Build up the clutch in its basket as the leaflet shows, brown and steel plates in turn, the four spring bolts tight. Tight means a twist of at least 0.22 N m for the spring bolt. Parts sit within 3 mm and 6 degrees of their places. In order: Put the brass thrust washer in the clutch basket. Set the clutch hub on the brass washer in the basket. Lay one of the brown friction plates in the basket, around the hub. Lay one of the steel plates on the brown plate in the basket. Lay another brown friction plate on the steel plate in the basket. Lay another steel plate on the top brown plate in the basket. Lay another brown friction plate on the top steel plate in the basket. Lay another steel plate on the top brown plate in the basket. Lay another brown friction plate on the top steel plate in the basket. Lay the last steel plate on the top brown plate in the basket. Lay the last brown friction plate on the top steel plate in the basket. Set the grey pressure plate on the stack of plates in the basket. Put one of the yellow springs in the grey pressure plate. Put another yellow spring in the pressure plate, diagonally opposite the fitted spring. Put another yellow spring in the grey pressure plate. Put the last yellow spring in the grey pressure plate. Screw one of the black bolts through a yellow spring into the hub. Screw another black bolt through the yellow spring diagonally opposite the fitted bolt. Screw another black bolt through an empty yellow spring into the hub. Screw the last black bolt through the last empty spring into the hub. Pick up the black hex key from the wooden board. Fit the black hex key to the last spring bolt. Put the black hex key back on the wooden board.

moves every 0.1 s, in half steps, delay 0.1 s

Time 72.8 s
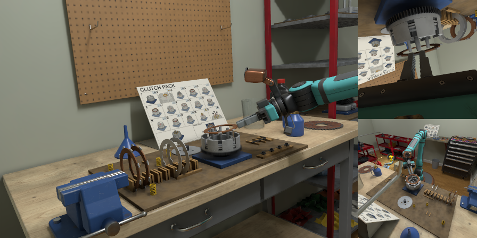C511 R543557500408537514484499401011

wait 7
R501498496
hold
hold
hold
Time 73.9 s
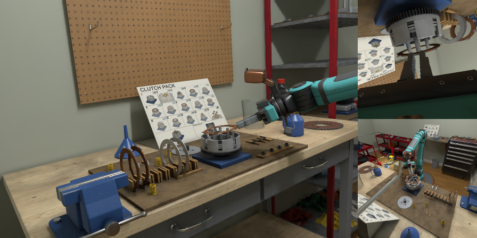C511 R542557500408537514484499401011

hold
R499508497502500501500
R499518497
R499524497
R501524498
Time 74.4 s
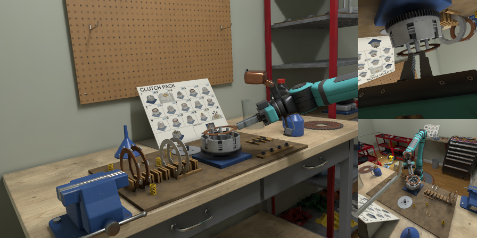C511 R542559499408537514485499401011

R501518498
R501512498502500501510
R501506498502500501509
hold
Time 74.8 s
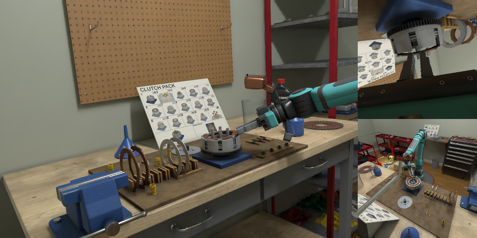C511 R542562499408536514484500401021

R501500498500500500500
hold
hold
R521486497
R533474493498500499496
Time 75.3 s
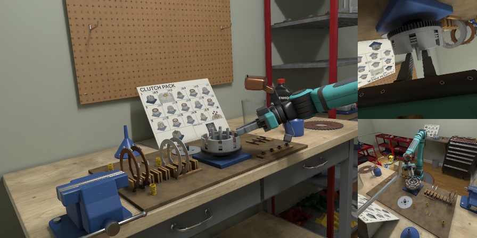C511 R542563499408536514484500401020

R521466483496506495500
R492466476495514489500
R465470470493520486500
R451472465491522484500
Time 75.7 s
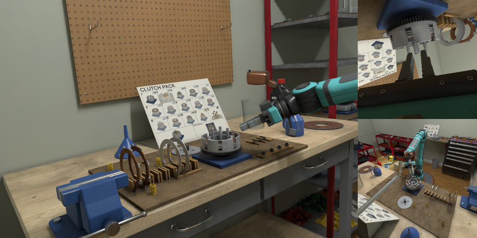C511 R543558496411541519479498402016

R448476463491524484500
R448482463491524484500
R448488463491524484500
R448492463491524484500
